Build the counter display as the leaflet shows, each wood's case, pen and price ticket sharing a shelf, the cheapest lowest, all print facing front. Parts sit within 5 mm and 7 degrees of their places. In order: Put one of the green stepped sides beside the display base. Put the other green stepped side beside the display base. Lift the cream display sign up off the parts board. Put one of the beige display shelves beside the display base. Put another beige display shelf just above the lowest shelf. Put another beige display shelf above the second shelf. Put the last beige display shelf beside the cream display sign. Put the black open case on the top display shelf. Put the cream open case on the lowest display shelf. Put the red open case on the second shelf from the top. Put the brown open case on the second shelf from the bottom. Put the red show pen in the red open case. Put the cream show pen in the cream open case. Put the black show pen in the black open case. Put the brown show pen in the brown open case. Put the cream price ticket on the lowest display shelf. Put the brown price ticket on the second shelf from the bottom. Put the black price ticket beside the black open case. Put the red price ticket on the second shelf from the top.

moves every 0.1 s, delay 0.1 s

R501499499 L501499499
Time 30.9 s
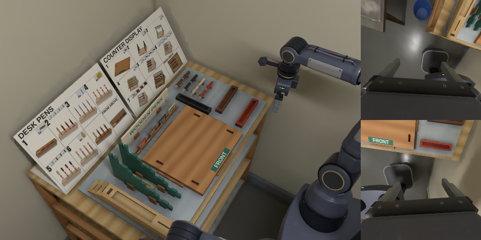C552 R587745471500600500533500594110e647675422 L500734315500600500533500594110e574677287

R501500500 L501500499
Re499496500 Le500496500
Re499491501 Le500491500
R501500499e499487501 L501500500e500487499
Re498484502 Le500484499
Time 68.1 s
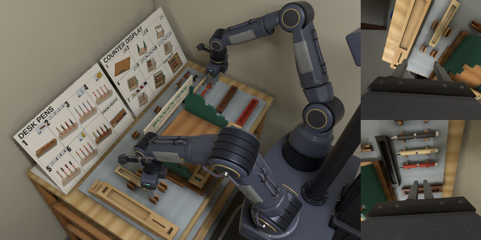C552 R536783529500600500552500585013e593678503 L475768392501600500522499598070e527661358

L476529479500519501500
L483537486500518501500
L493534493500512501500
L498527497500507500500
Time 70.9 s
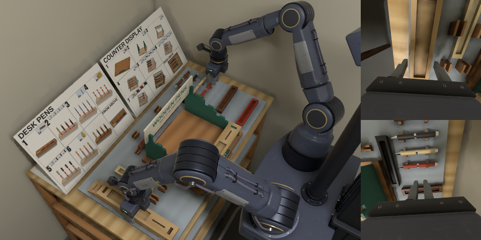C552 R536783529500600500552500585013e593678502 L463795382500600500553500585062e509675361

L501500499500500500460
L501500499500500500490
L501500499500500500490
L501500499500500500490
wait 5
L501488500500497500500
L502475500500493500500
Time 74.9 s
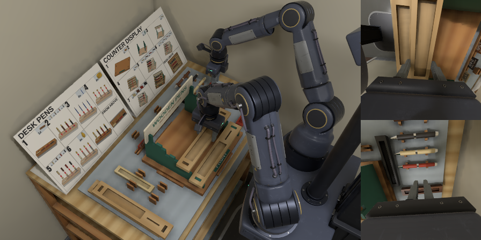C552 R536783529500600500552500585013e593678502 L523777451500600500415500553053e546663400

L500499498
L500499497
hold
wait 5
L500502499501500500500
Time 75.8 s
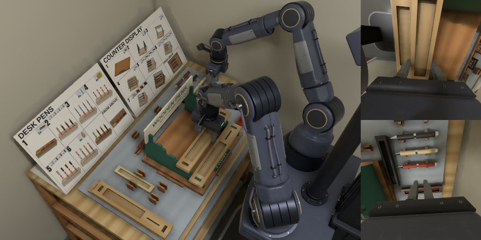C552 R536783529500600500552500585013e593678503 L523777451500600500415500553053e546663399

L500505499502500499500
L500508498
L500509498
L501510499
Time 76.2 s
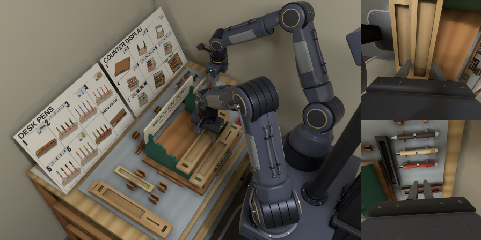C552 R536783529500600500552500585013e593678503 L523779451501600502415500553053e545664400

L501509499
L501505499
hold
hold
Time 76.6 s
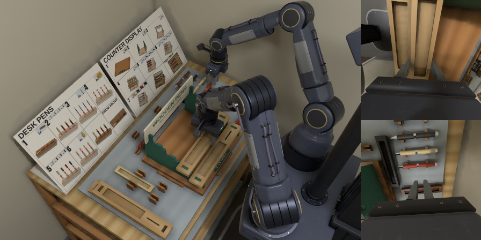C552 R536783529500600500552500585013e593678503 L523782451501600502415500553053e544665402

hold
L500500498500500500511
hold
hold
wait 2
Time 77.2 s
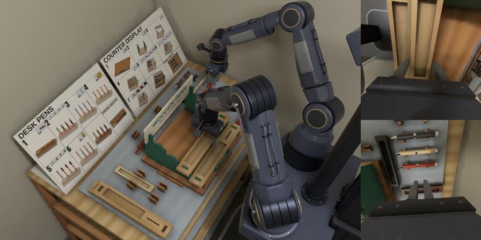C552 R536784529500600500552500585013e593678503 L523782451501600502415500553064e544665402

hold
L501487499500501500500
L500474499500504500500
L498462497501510500500
L496459494500516500500
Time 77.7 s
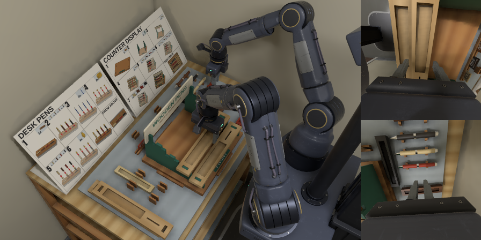C552 R536784529500600500552500585013e593678503 L523776451501600501417500556064e545663399

L491462490500519500500
L487468485500520501500
L481475480500520501500
L477483475499520500500
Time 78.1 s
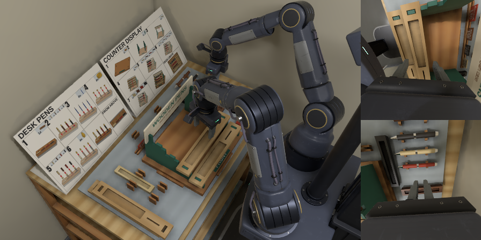C552 R536784529500600500552500585013e593678503 L519761446501600502435499576064e544658387

L472492471499519500500
L468499467500519500503
L464505462500519500500
L461510459500520500500
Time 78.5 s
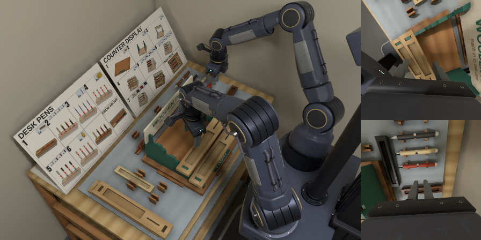C552 R536784529500600500552500585013e593678503 L507759434501600501459500591064e540657377

L460511459500520501500
L461511460500519501500
L462511460499519501500
L462511461499519501500
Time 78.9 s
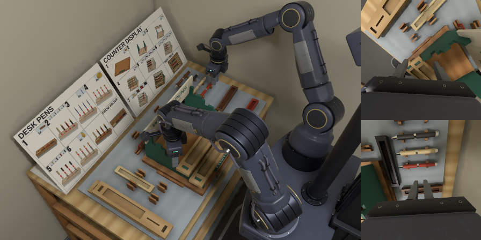C552 R536783529500600500552500585013e593678503 L491763418501600501485500599067e533659370

L461511460500519501500
L460511459500519500503
L460512459500519500500
L463513462500519501500
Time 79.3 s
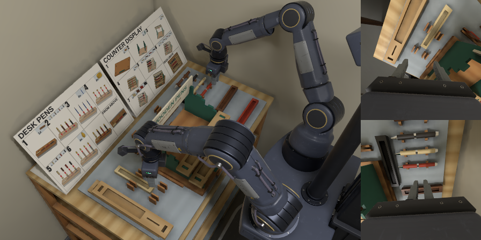C552 R536783529500600500552500585013e593678503 L475768401501600500512500599067e526662364

L466517465500520501500
L470523469500520501500
L477533477500519501500
L485540484500518501500
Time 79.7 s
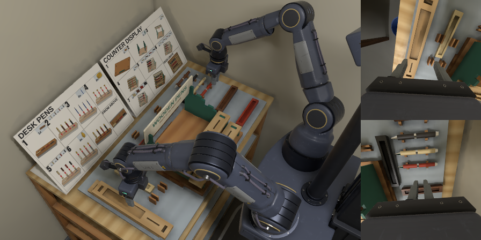C552 R536783529500600500552500585013e593678503 L461776388500600500539500592070e517668361

L493536492500513501500
L498528497500507501500
L501514500
L502505500500501500500
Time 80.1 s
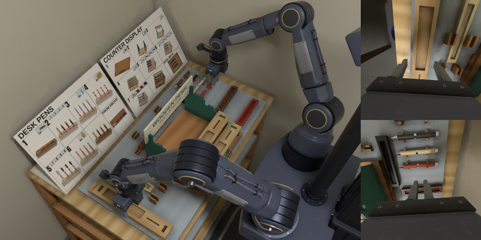C552 R536783529500600500552500585013e593678503 L458790385500600500552500585070e509675361

hold
L501499499
L501500499
L502508499
L503517500
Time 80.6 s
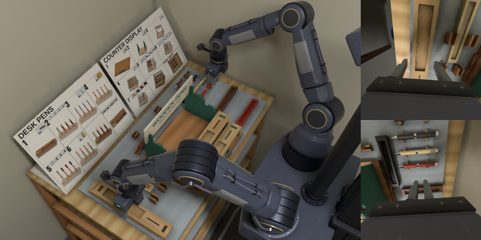C552 R536783529500600500552500585013e593678502 L458791385500600500553500585070e508676361

L502519500500501500500
L502516500
L501509499
hold
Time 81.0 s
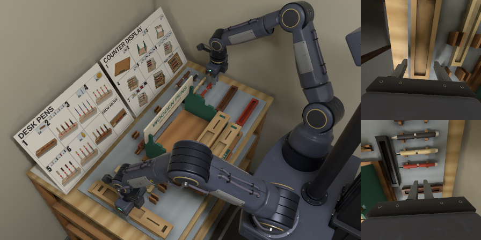C552 R536783529500600500552500585013e593678502 L459798385500600500554500584070e505679363

hold
L501499500500500500460
L501499500500500500460
L501499500500500500460
hold
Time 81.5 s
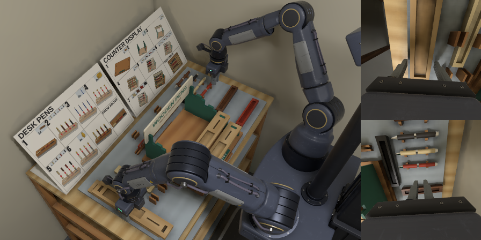C552 R536783529500600500552500585013e593678503 L459799385500600500554500584070e504680363

L501499500500500501460
L501499500500500501490
L501499500500500500490
L501499500500500500490
hold
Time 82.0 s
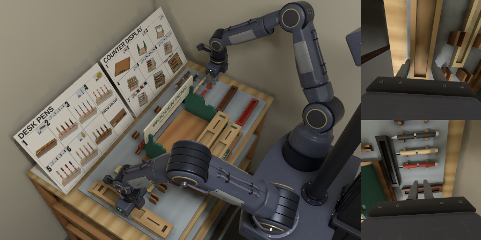C552 R536783529500600500552500585013e593678502 L459799385500600500554500584053e505679363

L501499499
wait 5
L501499501
hold
hold
hold
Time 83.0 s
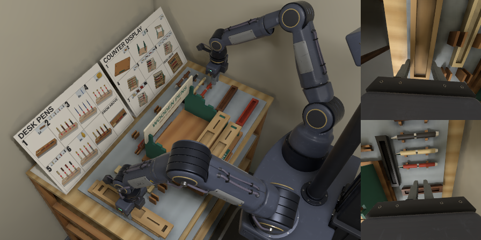C552 R536783529500600500552500585013e593678502 L459799385500600500554500584053e505679363

L501487500500496500500
L502474501500492500500
L504462504500487500500
L506457506500484500500
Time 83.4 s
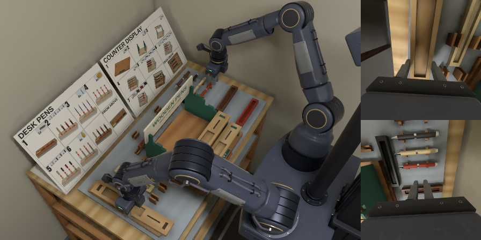C552 R536783529500600500552500585013e593678502 L459794386500600500549500587053e507677363

L509455511500481500500
L513458517500480500500
L518464523500480500500
L521468527500481500500
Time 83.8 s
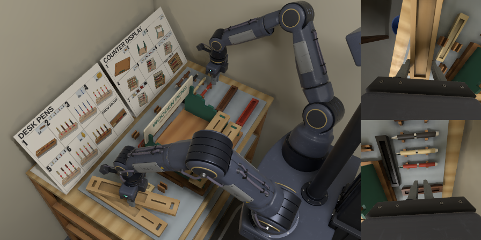C552 R536783529500600500552500585013e593678502 L462777390500600500526500597053e517668363

L525472533500481500500
L529476538500481500500
L531480541500481500500
L533481543501481500500
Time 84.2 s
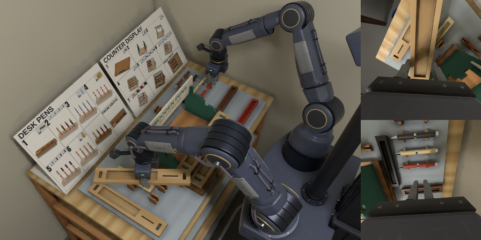C552 R536783529500600500552500585013e593678503 L472765403500600500498500600053e526662366

L533482543501481500500
L532483542500481500500
L532483543500481499500
L533483544500480499500
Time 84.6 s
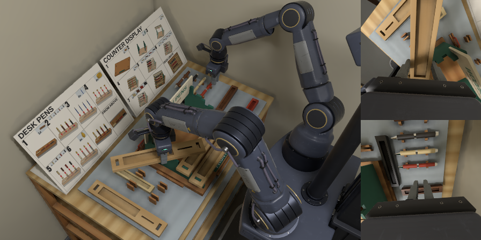C552 R536783529500600500552500585013e593678502 L485758421499600500472500596053e533659373

L533482543501481500500e511499518
L533483543501481500500
L532487541501481500500
L530493540500481500500
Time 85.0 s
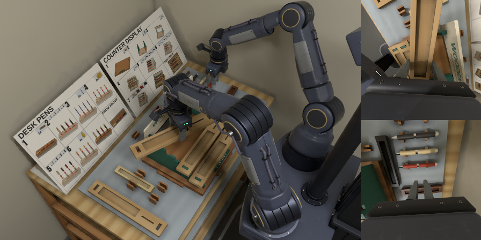C552 R536783529500600500552500585013e593678502 L498751439500600500446500584053e538659380

L527504536500480500500
L523516531500480500500
L517532522501482500500
L511541514501484500500
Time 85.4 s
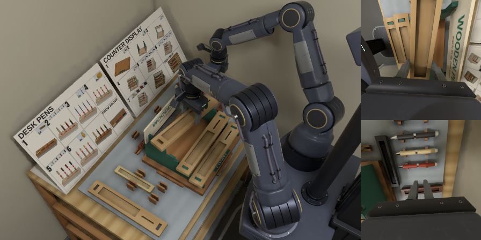C552 R536783529500600500552500585013e593678502 L509753455500600499425500566053e542661392

L505539505501489500500
L502527500501495500500
L500514498
hold
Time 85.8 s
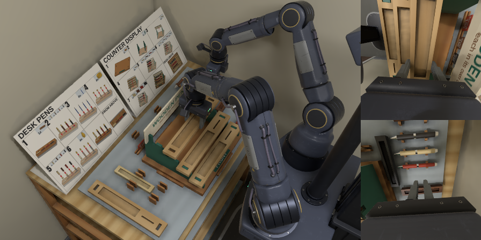C552 R536784529500600500552500585013e593678503 L512768459500600500415500553053e543665401

hold
L500499498499500501500
hold
hold
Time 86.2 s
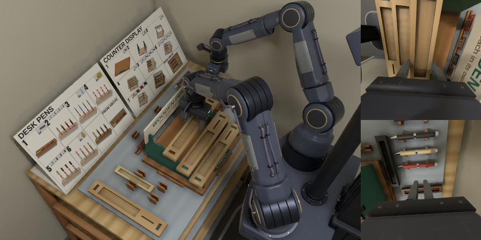C552 R536783529500600500552500585013e593678502 L511769459500600501415500553053e542665401

hold
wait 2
L500505499
L500510498
L500512498499500500500
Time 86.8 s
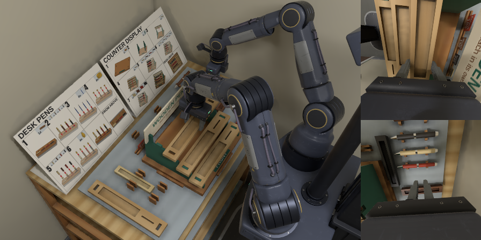C552 R536783529500600500552500585013e593678503 L511770459500600501415499553054e542665402

L501511498
L501510499
L501509500
L500506499
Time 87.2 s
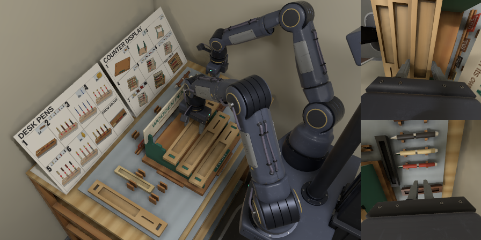C552 R536784529500600500552500585013e593678503 L511775459499600499415500553054e542667404

hold
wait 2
L501500499501500499511
hold
hold
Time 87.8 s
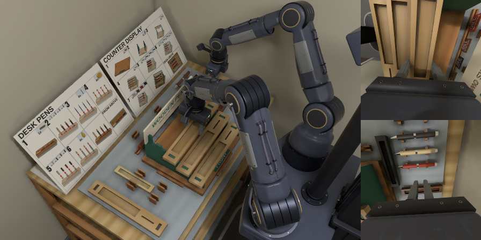C552 R536783529500600500552500585013e593678503 L511776459499600499415500553053e541668405

hold
L500499499
L500499499501500500500
hold
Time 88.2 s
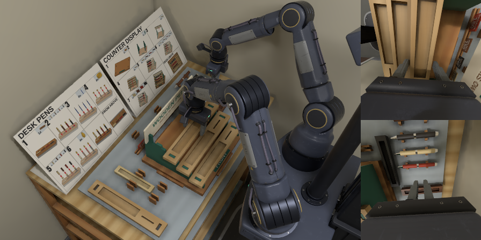C552 R536784529500600500552500585013e593678503 L511776459500600499415500553064e541668405

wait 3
L500499498
hold
hold
L500500498
hold
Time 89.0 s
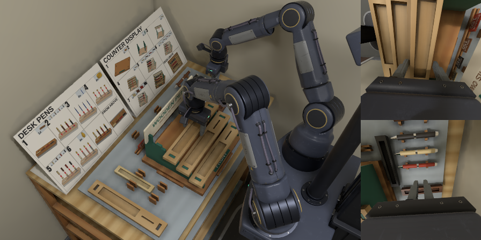C552 R536783529500600500552500585013e593678503 L511776458500600500415500553064e541668405

hold
L501486499500502500500
L500472498500505500500
L498461496500511500500
L495457493500517500497
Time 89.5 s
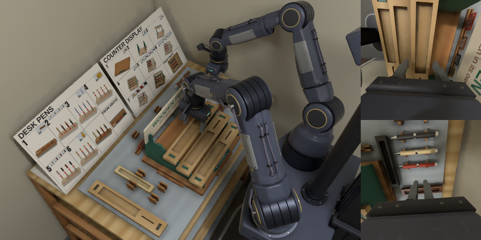C552 R536784529500600500552500585013e593678503 L511769458500600500418500557064e542666402

L491461487500520500500
L486468482500521500500
L481477475500521500500
L475485469500520500500
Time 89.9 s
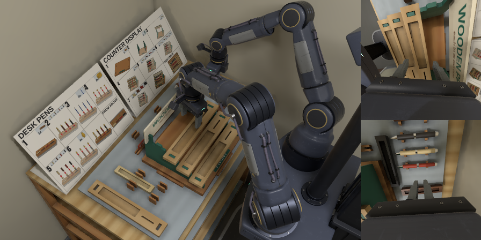C552 R536783529500600500552500585013e593678503 L507754453500600500437500578062e541661392

L470496462500520500492
L467504458500520500487
L465509456500519500500
L464511455500519500496
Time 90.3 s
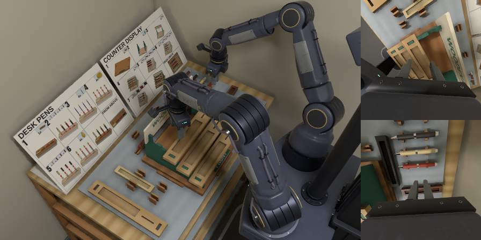C552 R536783529500600500552500585013e593678503 L494754438500600501462499592048e536660381

L463513454499519500500
L463513454499519501495
L464513455500519501500
L464512455500519500495
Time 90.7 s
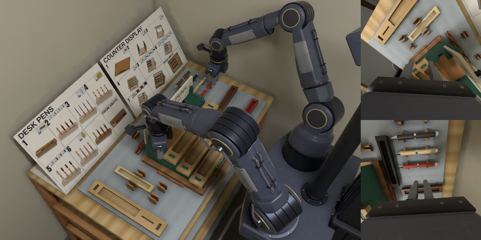C552 R536783529500600500552500585013e593678503 L479759419500600500488500599039e529661372

L463512454500519500500
L464513455500519500496
L465516456500519501500
L466520457500520501497
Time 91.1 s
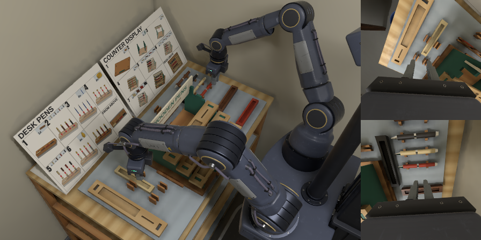C552 R536783529500600500552500585013e593678503 L464764401500600500515500599030e522664366

L469530461500520501500
L474538468500519500500
L482547477499518500500
L489549486499515501500
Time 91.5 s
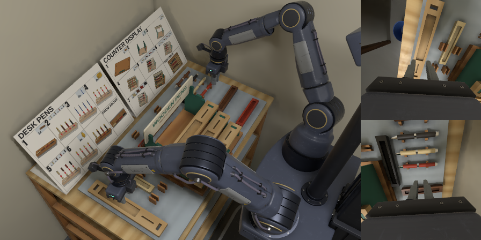C552 R536783529500600500552500585013e593678503 L452778386501600500541499591027e512672361

L496542494500510501500
L499530498500506501500
L501515499
L501505500
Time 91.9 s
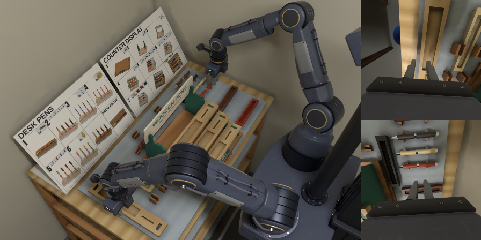C552 R536783529500600500552500585013e593678503 L450794383500600500553500585027e504680362

hold
L501499500
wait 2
L501499500
L501499501
hold
L501499500
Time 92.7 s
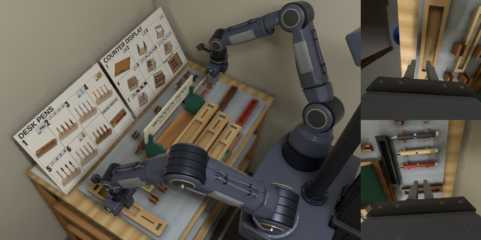C552 R536783529500600500552500585013e593678502 L450794384500600500553500585027e503681362

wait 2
L501508500
L501516500
L502518500
L501513500
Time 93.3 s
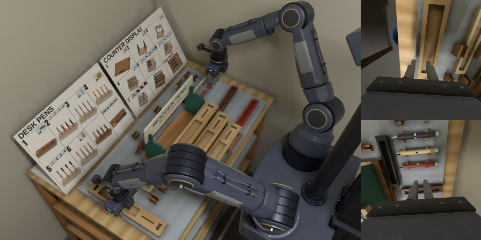C552 R536783529500600500552500585013e593678503 L450798384500600500553500585027e502683363

L501507500
hold
hold
L501500499500500500473
hold
